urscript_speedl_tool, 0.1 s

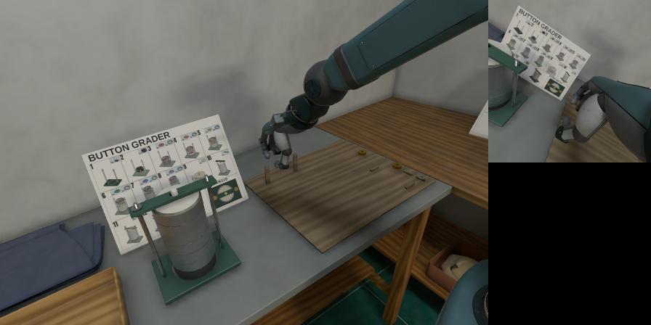R 28 340 547, -17 98 -8, -42 0 91, 19, tips 17 23 106, 17 71 108, 6 44 74. Base. Camera 586, -6 51 86, 99 11 0

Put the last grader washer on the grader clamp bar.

speedl(in_tool([-0.242, -0.001, 0.020, -0.10, -0.03, 0.50]), a=5)
rq_move(206)
set_thumb([0.000, 0.000, 0.000])
set_index([0.000, 0.000, 0.000])
set_middle([0.000, 0.000, 0.000])
set_base([0.000, 0.000, 0.00])
